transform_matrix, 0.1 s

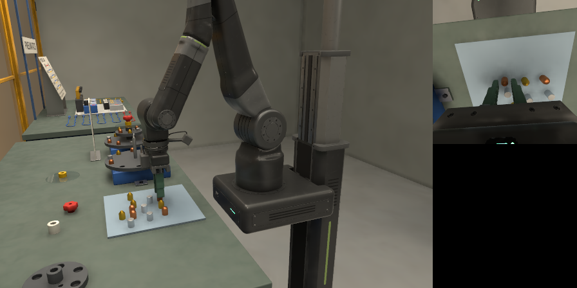R 363 -23 37, 0 0 -100, 0 100 0, 26. Base. Camera 503 847 417, -33 -90 -27, -94 34 -2
matrix: -1.000 0.003 0.001 0.363 0.003 1.000 -0.003 -0.023 -0.001 -0.003 -1.000 0.037; gripper: 0.026
base: 0.000 0.000 0.000

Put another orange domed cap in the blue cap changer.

matrix: -1.000 0.003 0.002 0.363 0.003 1.000 -0.003 -0.024 -0.002 -0.003 -1.000 0.029
